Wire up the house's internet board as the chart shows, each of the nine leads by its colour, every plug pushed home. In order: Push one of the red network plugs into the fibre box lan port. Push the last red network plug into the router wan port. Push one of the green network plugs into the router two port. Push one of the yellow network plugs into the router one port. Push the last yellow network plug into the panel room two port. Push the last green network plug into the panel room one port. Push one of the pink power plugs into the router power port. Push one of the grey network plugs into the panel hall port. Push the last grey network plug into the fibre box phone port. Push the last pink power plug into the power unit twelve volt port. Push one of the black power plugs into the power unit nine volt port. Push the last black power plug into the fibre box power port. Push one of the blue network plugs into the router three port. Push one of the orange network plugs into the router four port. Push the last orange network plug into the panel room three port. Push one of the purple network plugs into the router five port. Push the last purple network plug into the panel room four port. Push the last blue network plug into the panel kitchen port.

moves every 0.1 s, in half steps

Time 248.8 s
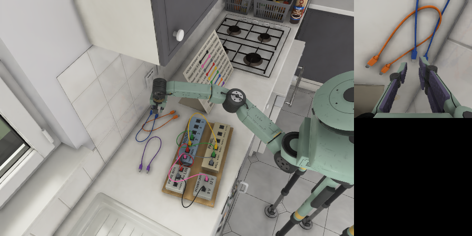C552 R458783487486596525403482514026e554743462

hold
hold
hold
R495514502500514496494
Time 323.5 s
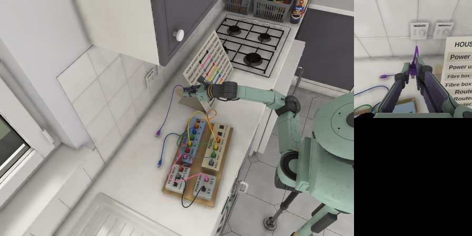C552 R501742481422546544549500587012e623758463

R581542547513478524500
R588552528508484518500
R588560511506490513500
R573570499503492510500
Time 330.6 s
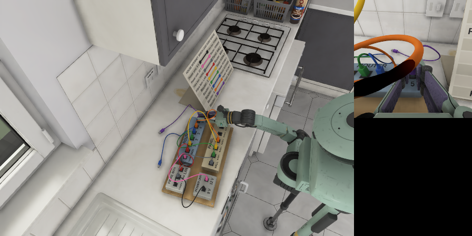C552 R517778467411533531532498595012e647808446

R497518501498500495500
R497522501498500493500
R497524501496500492500
hold
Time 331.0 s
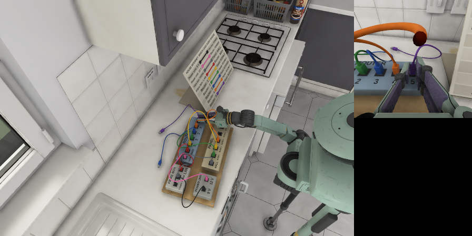C552 R517780467411535530532499595012e647808446

R497516501
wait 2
R498508499499500497500
R500502500501500498514
R500500500
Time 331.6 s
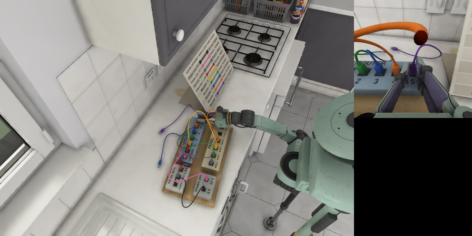C552 R517780467411535530532498595014e647808446

hold
hold
hold
hold
R503500499
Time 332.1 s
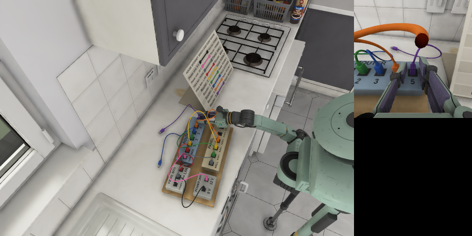C552 R517780467412536530532498595026e647808446

R510496495
R524492494
R536486507499500502500
R544484525
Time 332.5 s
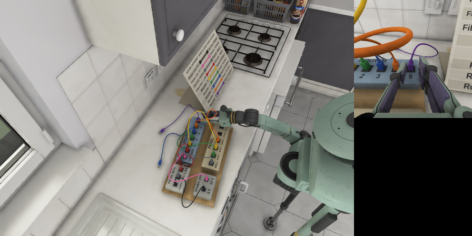C552 R523778468411535530532499595026e650808444

R543486552497500501500
R540486572497500501500
R532466576495504496500
R518440562493508489500e505414538
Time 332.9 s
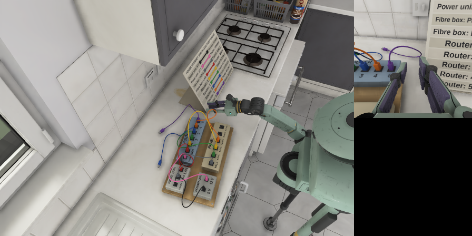C552 R530772481412537531534501594026e655804443

R497416537492514480500
R478406513489518472500
R460406492488520468500
R447416481486522467500
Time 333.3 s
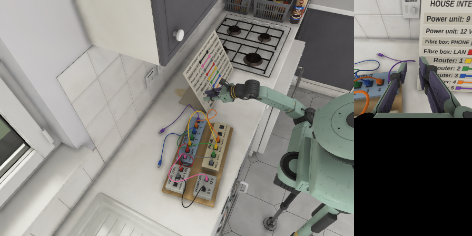C552 R525753484426557537545500589026e648773455

R427442471481526470500
R411478465476532472500
R404506465472536477500
R408518466472540483500
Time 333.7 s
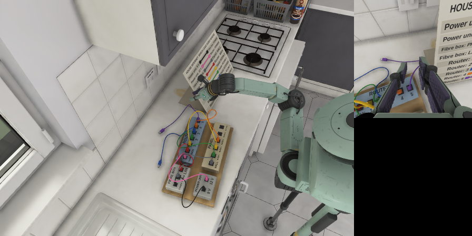C552 R507749477448576538565506576026e623744460

R414524468471542487500
R420526473470542489500
R432528477469542491500
R437528479469544491500
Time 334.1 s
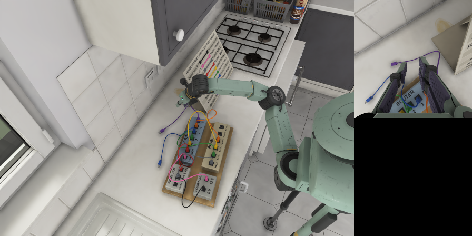C552 R490755471467588533586514549026e597735458

R447528483470544493500
R454526487472544496500
R461528490472544496500
R467528492472544496500
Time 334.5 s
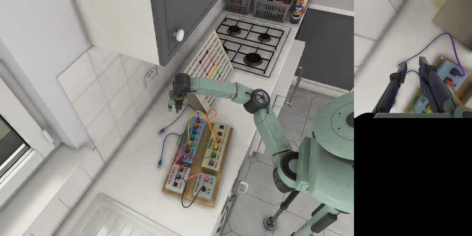C552 R481761469479595521597517516026e579735454

R469532493471544498500
R470536495471544498500
R472540496473546499500
R474540495473544499500
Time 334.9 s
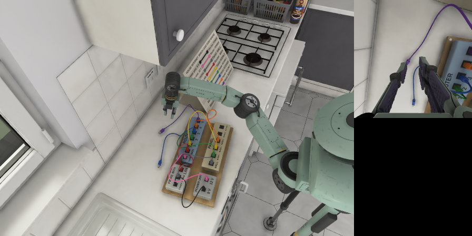C552 R475768468486599506597515479026e568739451

R476540495473544499500
R480542497473544499500
R482542498473546499500
R484542498474544501500
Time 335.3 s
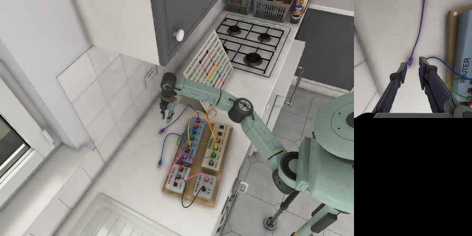C552 R470777467487599490584506446026e561745449

R485538499477540500500
R489530500481532499500
R494516500489518500500
hold
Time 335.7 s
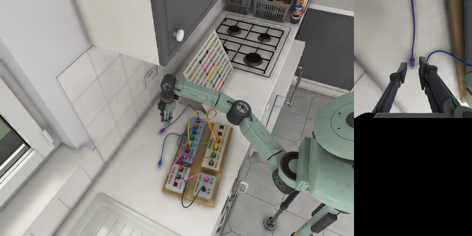C552 R468783467484597482572499431026e560749450

hold
R502500501
hold
R498508499
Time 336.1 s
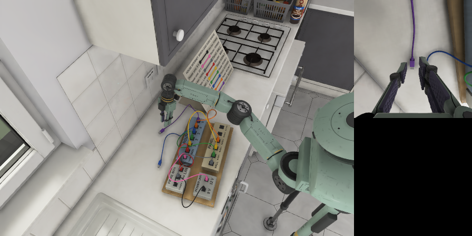C552 R469783467484597482572500431026e561749450

R493520495
R492536493500502500500
R490546492
R492546493
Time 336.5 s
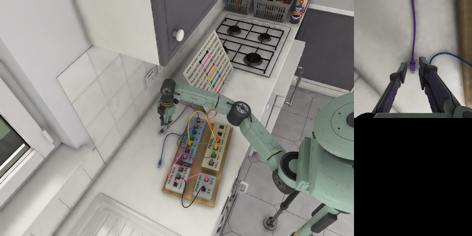C552 R467790465483597482572500430026e561753451

R492538493
R495524496
hold
R499502497
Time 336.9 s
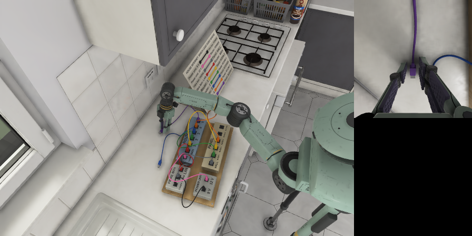C552 R466794465484597482572500430026e561755451

R499502497500500500474
hold
R500502500
hold
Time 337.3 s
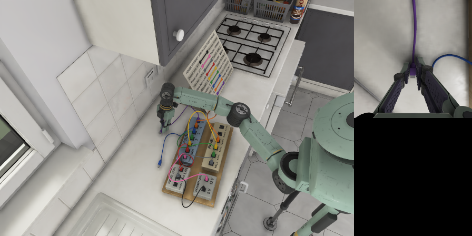C552 R466795464484597482572499430014e561755451

hold
hold
hold
hold
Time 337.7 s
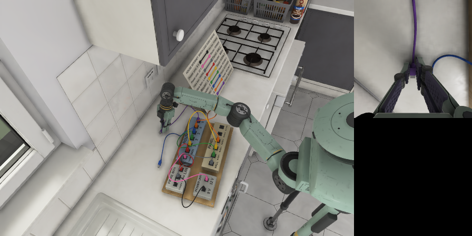C552 R466795465484597482572499430013e561756451

hold
hold
R499488502503500499500
R499476502505496498500
R499460504507490494500
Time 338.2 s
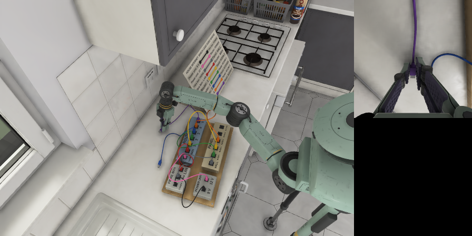C552 R466791465485598484573500432013e560754451

R502448507510484491500
R503440510515474488500
R507442511519464488500
R508440514521452489500
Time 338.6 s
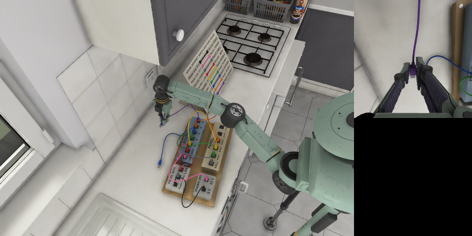C552 R467779467496600493586500449013e552745442

R510444514523444489500
R513448516524440492500
R516452514524438494500
R520452516523438496500
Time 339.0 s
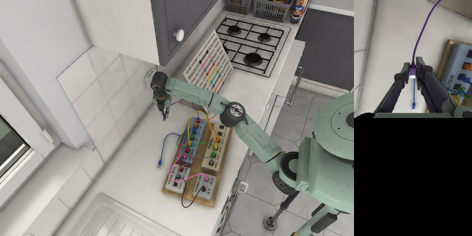C552 R470768470500600509600500492013e550738438

R520452514522438499500
R525454513518438502500
R529454513518438504500
R534454511515438506500e577486539
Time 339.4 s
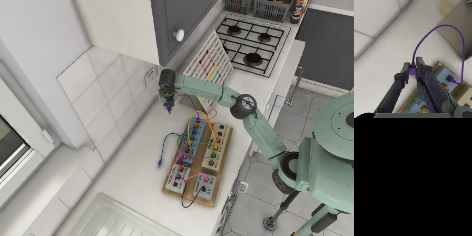C552 R476758473491597523593500536013e562732444

R539458510512436507500
R543458511512434509500
R547460511511436510500
R549464507510438512500
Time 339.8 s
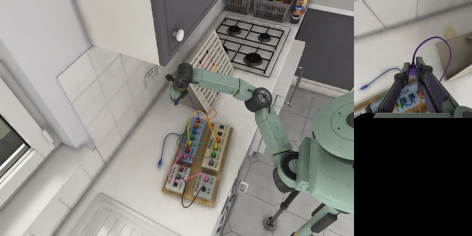C552 R485749475473593524566500575013e580730452

R551466506508436514500
R555468507506436513500
R559470507505436515500
R564472504504436518500
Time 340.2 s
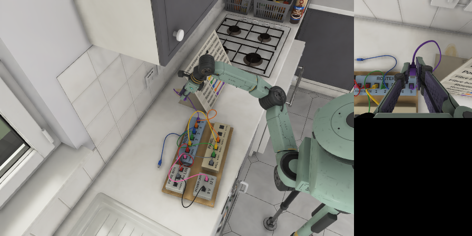C552 R497743476454588512525500597013e598735458

R571472503501436520500
R577476500499436519500
R578480497498436518500
R579488493493436519500
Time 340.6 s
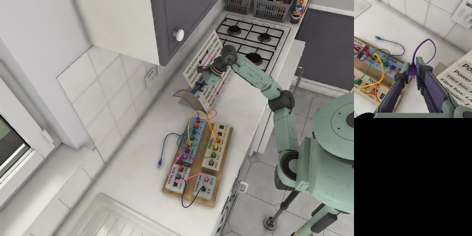C552 R513737475441580488479499598013e612747462

R579496488491438520500
R582506481488436521500e534554506
R584514475487438519500e545530499
R586520470483438517500e553518494
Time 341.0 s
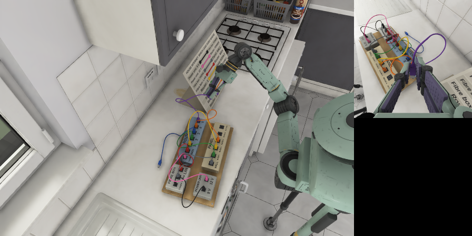C552 R531738471442569456439499579013e621757463

R583524466479440518500e544518495
R568534465472442518500e524538498
R552546464468444518500e506556502
R528558459469454516500
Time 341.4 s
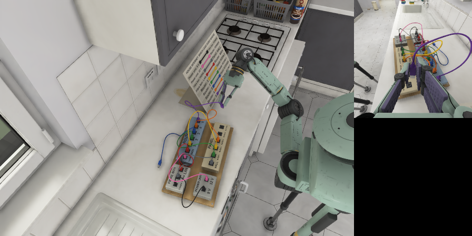C552 R544746463457550425413499549013e628765463

R510566457469464514500
R498568459473474509500
R494564464479482505500e494570493
R494562470483488505500
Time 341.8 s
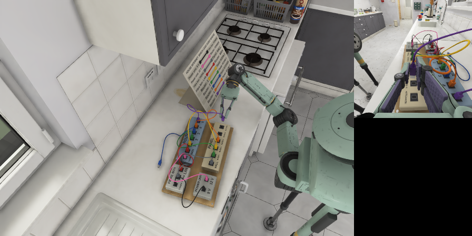C552 R544759455468533411406500534013e626782462

R494556476488494504500
R494552483490498503500
R492544486493500502500
R492536493
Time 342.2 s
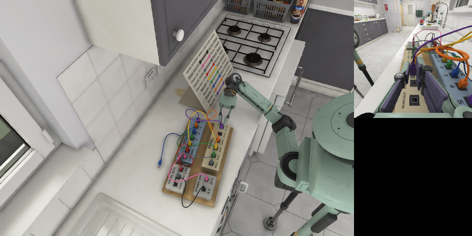C552 R542770451469526409405500532013e627793460

R493532495497500501500
R495526496
R497520497
R498510499
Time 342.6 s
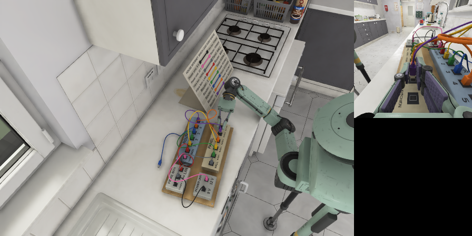C552 R541775450469525408405500532013e626798458

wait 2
R500500500
hold
R501504498501500503500
R499508497500500504500
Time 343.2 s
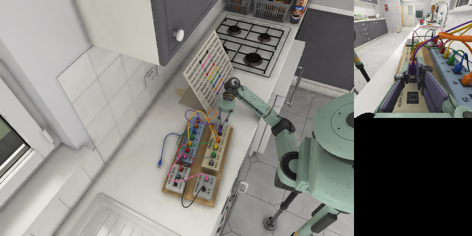C552 R541776450469525408405498532013e626798458

R499512497
R500514500
R500518500503500499500
R500522500504500500500
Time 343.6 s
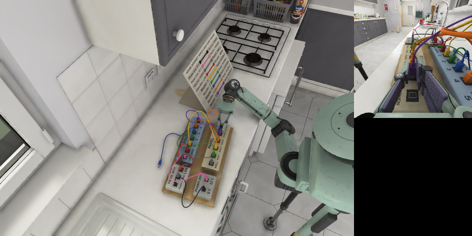C552 R541778450468525409405497532013e627800457

R501526498507500498500
R498526499508500496500e507498498
R498524499
hold
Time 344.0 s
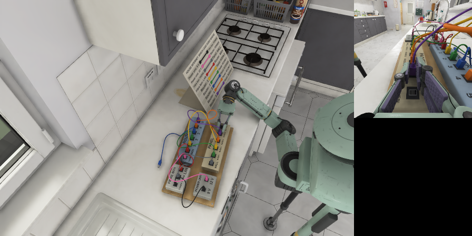C552 R541780450468527409405497532013e627800457

hold
R498510499503500499500
R498504499500500500513
R498502499
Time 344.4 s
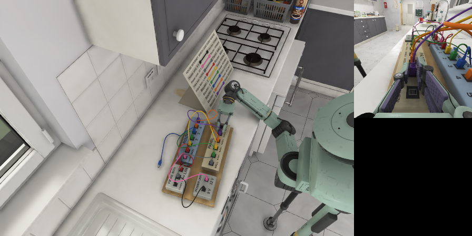C552 R541781450468526409406497533017e627801457

hold
hold
hold
R500500500e487520495
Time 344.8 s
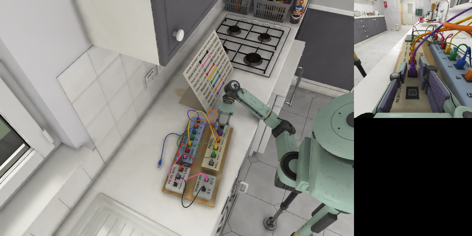C552 R541781450468527409405497533026e627801457

Re471536492
Re464544489
R499500502500500500500
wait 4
Re508492501
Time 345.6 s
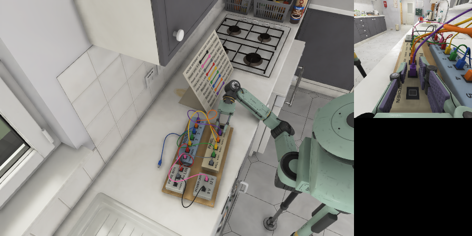C552 R541780450468527409406496533026e626802456

Re521470506
Re533450510
Re533444510
Re531442507
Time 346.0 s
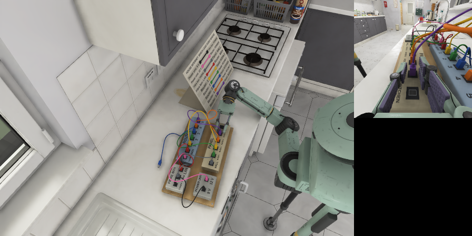C552 R541780450468527409405496532026e632794458

Re526446505
hold
hold
hold
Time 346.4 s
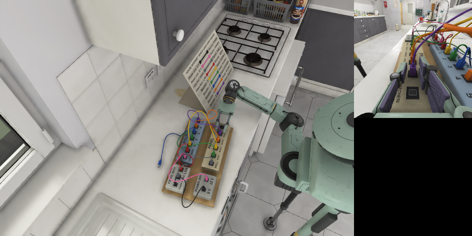C552 R541780450468527409406496533026e635787459

Re496512499
Re482540496
Re471562492
Re466566489
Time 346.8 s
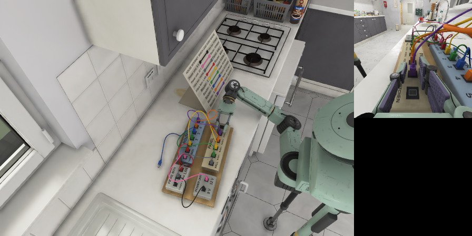C552 R541780450468527409406496533026e632794458

Re460566487
Re458558487
Re454554485
R499502502500500500500
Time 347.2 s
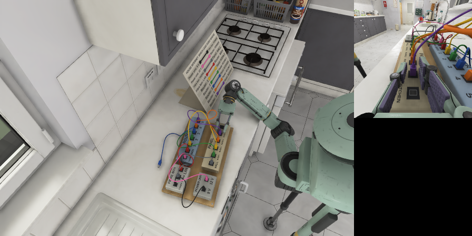C552 R541780450467527409406496533026e626803456

hold
hold
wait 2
R504498508
R506492517501500498500e505476508
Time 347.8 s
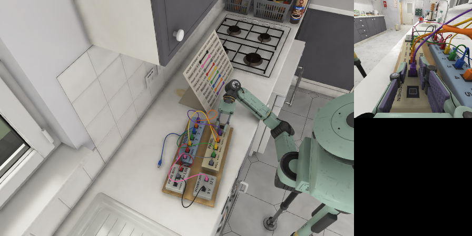C552 R542780451467527409406496533026e626803456

R509482527503500497500e512452515
R512472530505500498500e509448516
R512458526511504493500
R509446516519508490500
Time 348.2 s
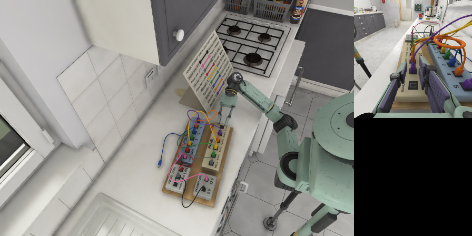C552 R544773457467534412406498534026e628792460

R507444505524512487500
R506446502524514487500
R504450500524516487500
R503456499524516487500
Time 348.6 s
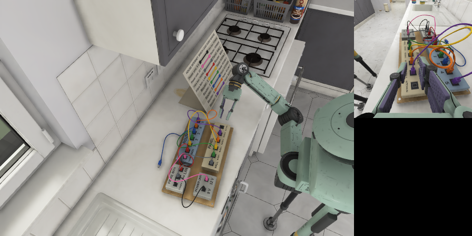C552 R545762457462552423410500544026e632779461

R501466498519512490500
R500478500511508493500
R500490500
hold
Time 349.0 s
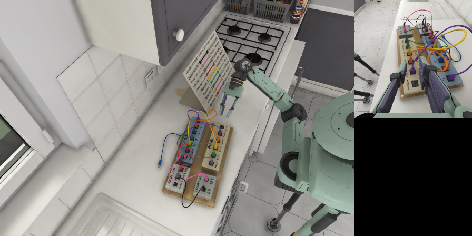C552 R545757457461559429412500548026e633771461

R500500500500500500500
hold
B499501500
B493506500
B482515499
B470524499
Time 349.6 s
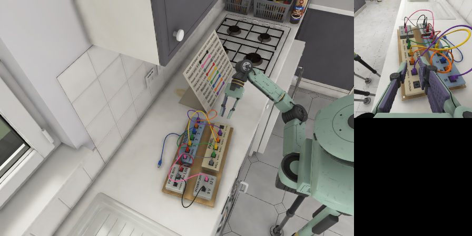C552 R547758454461559429412501548026e635771458

R502496494502500501500 B464529499
B465527500
B474521500
B487510500
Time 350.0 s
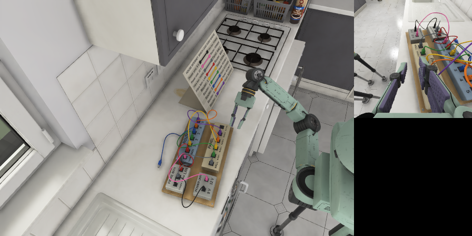C552 R557757438461559429412500548026e645771443

hold
hold
hold
hold
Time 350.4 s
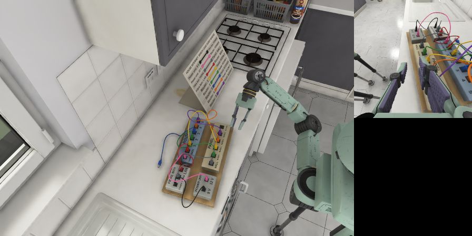C552 R557758438461559429413500548026e646771442

hold
hold
R489494496498510495500
R474486490494522487500
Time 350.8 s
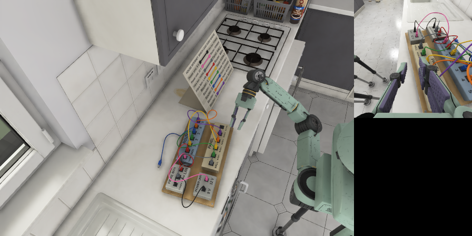C552 R556757438459559431415503553026e646770442

R451478482489538477500
R432474475486552469500
R417470470483566464500
R411472469481572459500e500406487
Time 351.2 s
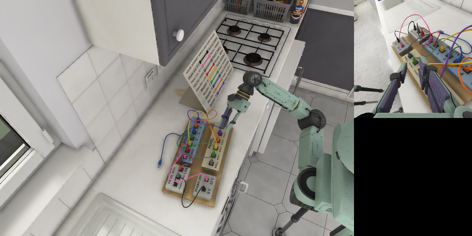C552 R541751432448563442445528579026e646760441

R407474468480576456500
R404480467479574458500
R392488463480572461500e446394478
R378500460482570461500e408422490
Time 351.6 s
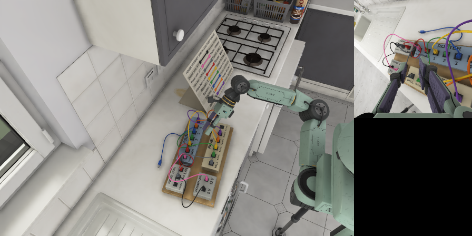C552 R519748425445573461503549587026e639736438

R371510461482568461500e380460501
R374518466482566461500e361484502
R383526476481570459500e350498496
R393532484480574456500e351510488
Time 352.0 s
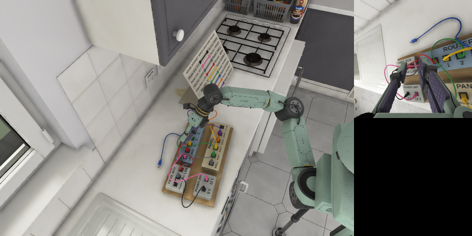C552 R494752419453585474557551565026e611731438

R405538493481576454500e353522478
R411544497481574454500e357514460
R415554499481574453500e368502443
R424558498482572455500e375504435
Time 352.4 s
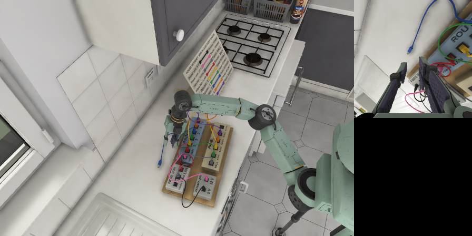C552 R475762418473594480594530516026e580734430

R437566498485564458500e390514434
R451572499488556464500e407528440
R464570500491544473500e427532456
R477562500492532480500
